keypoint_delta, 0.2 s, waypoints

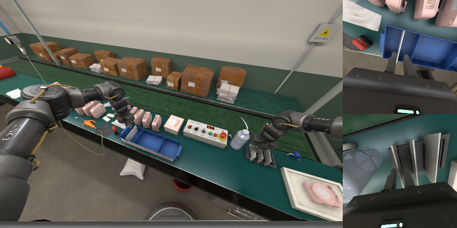R 524 678 342, 0 100 0, 93 0 -37, 20. L -288 609 480, 0 100 1, 92 0 -38, 20. Base. Head 0 46. Camera 743, 0 72 70, 100 0 0

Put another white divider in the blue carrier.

R500500500516500493483500507 L500500500500500500500500500 B500500500
